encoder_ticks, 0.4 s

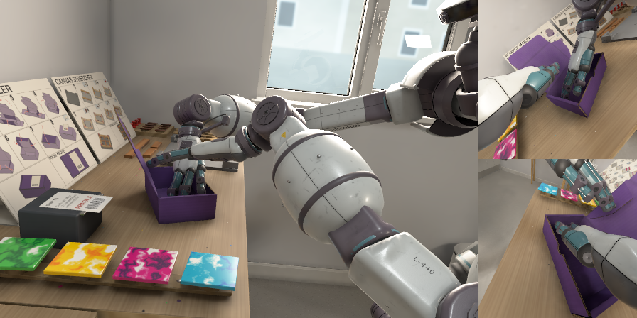R joints 93 34 -60 86 92 -78 -26, 750 -66 844, -24 -2 -97, 27 96 -9, 37, tips 73 128 92, 38 178 117, 6 191 124. L joints 79 42 -48 122 35 -76 41, 729 83 920, 20 -7 -98, -92 32 -21, 36, tips 72 -128 92, 38 -177 120, 8 -191 124. Torso joints 380. Base. Camera 670 817 1227, -2 -96 -28, -99 0 10
3104,2437,1362,3025,3090,1161,1749,37,73,128,92,38,178,117,6,191,124,2945,2521,1501,3432,2445,1178,2518,36,72,-128,92,38,-177,120,8,-191,124,380,0,0,2048

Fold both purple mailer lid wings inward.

3121,2419,1329,3000,3066,1122,1782,22,73,128,92,50,182,112,-13,155,150,2959,2494,1496,3498,2466,1069,2594,34,72,-128,92,38,-177,120,4,-188,127,381,0,0,2048
